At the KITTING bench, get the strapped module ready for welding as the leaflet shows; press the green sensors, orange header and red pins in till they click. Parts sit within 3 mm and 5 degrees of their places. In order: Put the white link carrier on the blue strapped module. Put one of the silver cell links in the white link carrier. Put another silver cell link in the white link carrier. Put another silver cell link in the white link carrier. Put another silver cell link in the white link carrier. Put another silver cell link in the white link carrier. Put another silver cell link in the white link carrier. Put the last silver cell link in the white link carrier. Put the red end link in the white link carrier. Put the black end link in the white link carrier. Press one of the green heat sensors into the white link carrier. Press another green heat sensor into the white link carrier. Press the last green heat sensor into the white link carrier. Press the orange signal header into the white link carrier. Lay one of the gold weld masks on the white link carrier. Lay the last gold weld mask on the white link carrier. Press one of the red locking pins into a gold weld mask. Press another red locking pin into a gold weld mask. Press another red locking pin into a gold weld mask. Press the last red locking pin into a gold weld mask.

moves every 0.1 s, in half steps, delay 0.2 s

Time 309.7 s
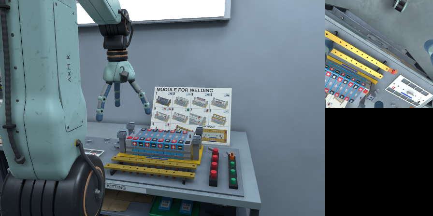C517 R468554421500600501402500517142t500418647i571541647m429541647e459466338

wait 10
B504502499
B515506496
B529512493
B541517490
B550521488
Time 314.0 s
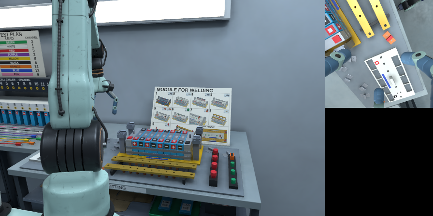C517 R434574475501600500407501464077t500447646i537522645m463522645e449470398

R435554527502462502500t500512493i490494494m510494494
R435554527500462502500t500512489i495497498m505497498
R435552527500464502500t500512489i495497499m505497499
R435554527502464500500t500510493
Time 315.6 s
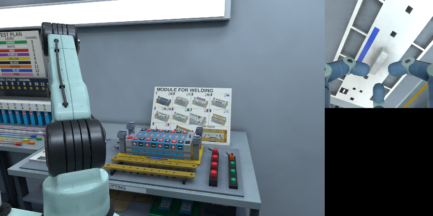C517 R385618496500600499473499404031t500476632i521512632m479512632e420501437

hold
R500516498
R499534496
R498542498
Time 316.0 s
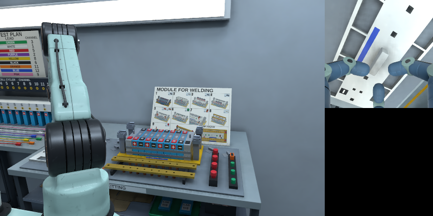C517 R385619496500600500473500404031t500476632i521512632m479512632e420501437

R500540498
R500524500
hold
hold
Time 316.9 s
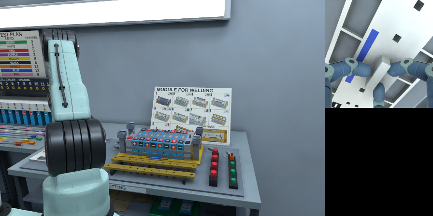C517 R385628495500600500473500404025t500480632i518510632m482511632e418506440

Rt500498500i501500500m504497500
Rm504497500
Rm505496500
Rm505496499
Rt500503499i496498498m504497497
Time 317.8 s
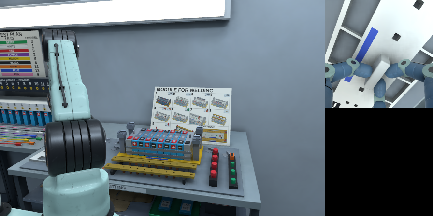C517 R385628495500600500473500404016t500481632i514508631m490508632e418506440

Ri490490492m510487490
Rt500517489i490489492m510486490
Rt500517488
R500500500
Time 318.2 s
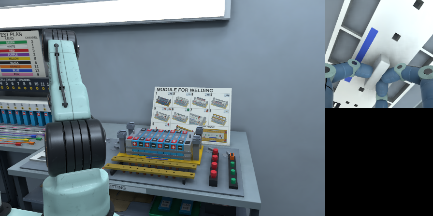C517 R385628495500600500473500404009t500482632i508508629m495508629e418506440

R500488500
R502472500t500517487i491488490m509485489
R510444500500504500500
R522422501500512500500
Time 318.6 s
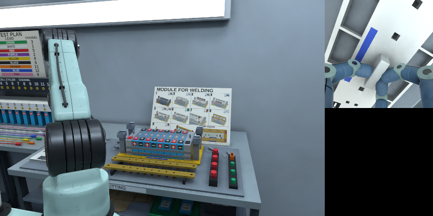C517 R385626495500600500473500404009t500482633i508508630m496507630e418505439

R540414502500530500500
R558420504500546500500m508485489
R568434506500556500500
R570448506500558500500t500518486i492488491m507484490
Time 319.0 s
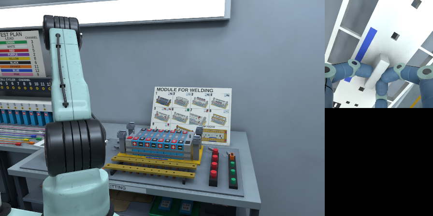C517 R392610495500600500458500409009t500482633i508507630m496507630e424497434

R570456506500560500500
R571462504498560500500
R572468507498560500500
R572474507500560498500t500518485i493488491m506484490
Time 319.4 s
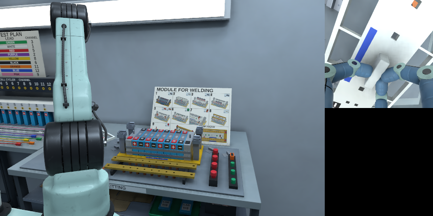C517 R407599497499600501423500436009t500482633i508507630m496507631e433489429

R571476504500558498500
R573476505500558500500
R572480507498560500500m505483491
R570484506498560500500
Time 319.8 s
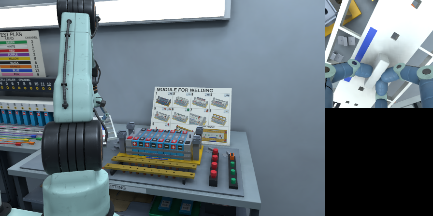C517 R423593498499600501403499476009t500482633i508507630m496507631e440485425

R570484506500560498500
R571486504500558498500t500519484i494488491m504483491
R571488504500558500500
R570490506498558500500i495488492m503483492
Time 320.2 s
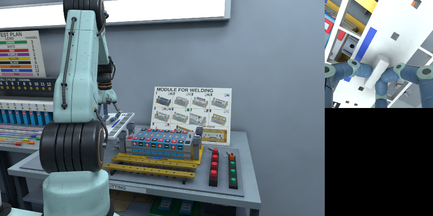C517 R439590499499600501402499521009t500482633i508507630m496507631e447484424

R570490506498558500500
R570492506500560498500
R571494504500560498500
R571496504500558500500
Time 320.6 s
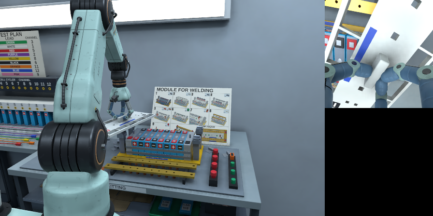C517 R454588500499600500421499561009t500482633i508507630m496507631e452483424

R570498506498558500500
R570500506498560498500t500519483i496487492
R570502506500560498500
R570502506500558500500
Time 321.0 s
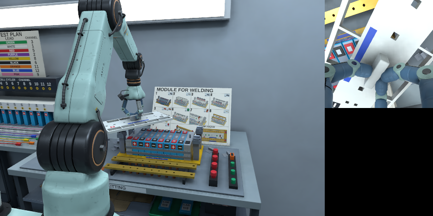C517 R470588501499600500456499590009t500482633i508507630m496507631e458484424

R571506504500558500500m502484493
R571512504498558498500
R566518506500550498500i497486493
R560524506500542500500
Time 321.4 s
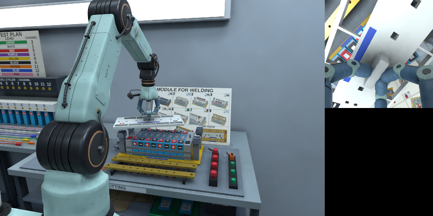C517 R485589502499600500499500600009t500481632i508507630m496507631e464487427

R540526504500524500500
R516524501500508500500
R504514499
hold
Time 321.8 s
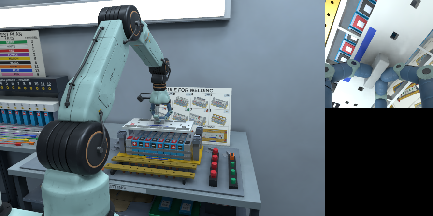C517 R496595503499600500524500597009t500481632i508507630m496507631e469492430

R500498500
hold
hold
R500502498502500498500t500520482i498486493m502485494
R503506496506500499500
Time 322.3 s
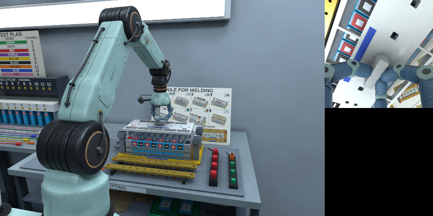C517 R496596503499600500524500597009t500481632i508507630m496507631e470492431

R505508497508502500500
R505510497509502498500
R503510496
R502508498
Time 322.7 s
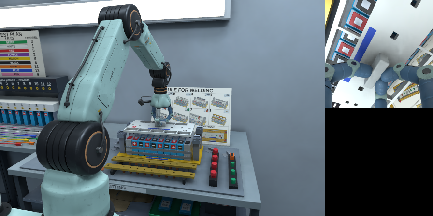C517 R497598503500600505525495597009t500481632i508507630m496507631e470491430

R500506500
R500502500
hold
hold
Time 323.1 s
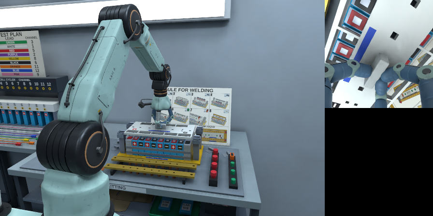C517 R497600503500600506525494597009t500481632i508507630m496507631e470491430

R500500500
R500504500502500500500
R500508498502500498500
R500508498
R500508500
R500510500
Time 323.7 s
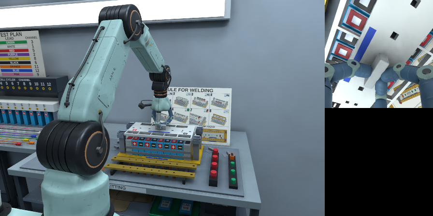C517 R498601503501600507525493597009t500481632i508507630m496507631e470491430

R500510500
R500510500
R500510500
R500510500
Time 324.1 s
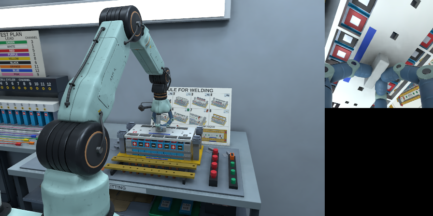C517 R498603503501600507525493597009t500481632i508507630m496507631e470492431

R500508500
R500504500
hold
hold
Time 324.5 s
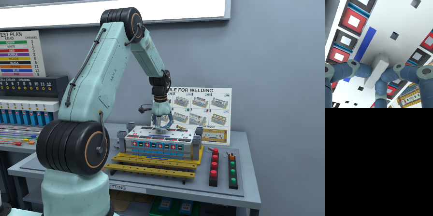C517 R498606503501600507525493597009t500481632i508507630m495506631e471493431

R500498500
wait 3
R500500500t500513490i497494496m503493496
Rt500502499i500498500m500498500
Rt500498500i501501500m499501500
Rt500496500i503502500m497502500
Rt500493499i507504500m489505500
Rt500494500i508503502m485505501
Rt500499500i507502502m489503501
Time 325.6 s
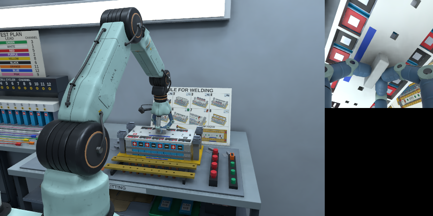C517 R498606503501600507525493597013t500479632i509508630m494508631e471493431

Rt500503501
Ri503501501m499500501
hold
R500496500t500501500i501500501
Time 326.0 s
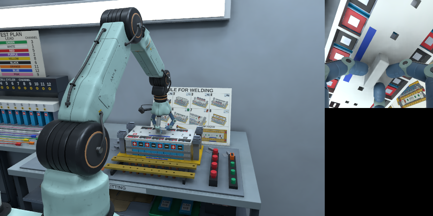C517 R498606503501600507525493597028t500475632i517511632m481512632e471493431

R498482502m500499500
R482470509500498500500
R448464524498490500500
R416468540498484500500
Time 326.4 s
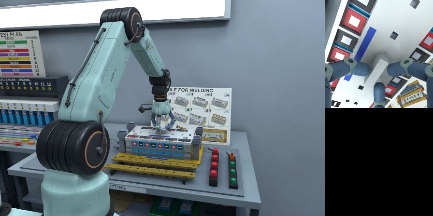C517 R497604503501600507525493597028t500477633i519511633m481512633e470492431

R393474551496478499500
R384482556496476499500
R384492558496476499500
R384500558498476500500
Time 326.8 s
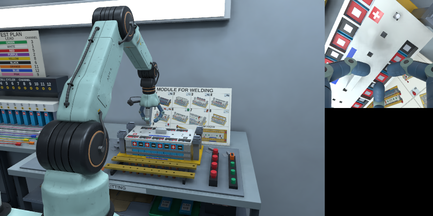C517 R481597510501600506514494599028t500478633i519511633m481511633e463492433

R382508557498474502500
R386516556498476502500
R386528556498476502500
R391542553498476502500
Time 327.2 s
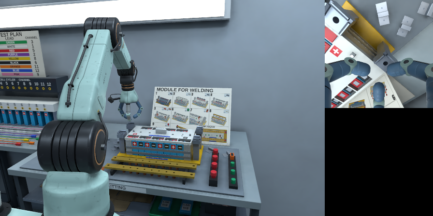C517 R456597523501600503496497600028t500478633i519511633m481511633e453499441

R400560549498478502500
R411576543498482500500
R434590531500488500500
R459588520502494502500
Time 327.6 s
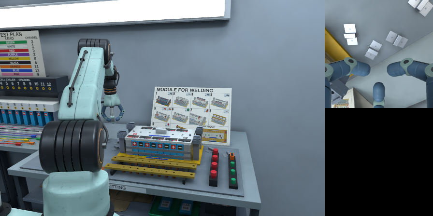C517 R432606534500600500478500598028t500478633i519511633m481511633e441516452

R481566510502498502500
R495540505
R500516500
hold
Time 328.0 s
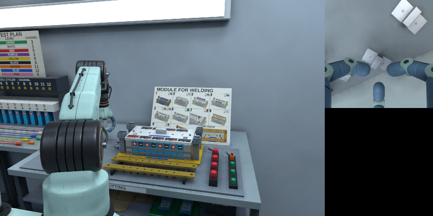C517 R422623539500600499473500596028t500478633i519511633m481511633e436533458

R502500500
hold
R502504500
R502516500
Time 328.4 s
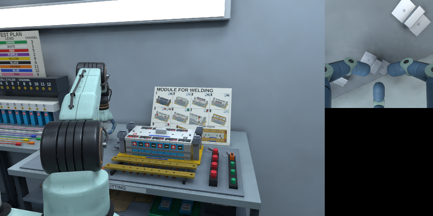C517 R422625539500600500473500596028t500478633i519511633m481511633e436533458

R504526501
R504528501
R502524500
R498514500
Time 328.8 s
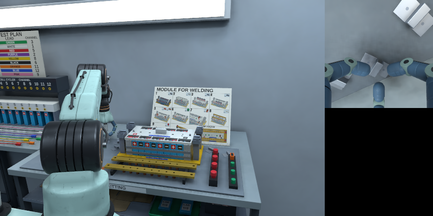C517 R422628539500600500473500596028t500478633i519511633m481511633e436535459

hold
hold
Rt500505500i495497500m504497500
hold
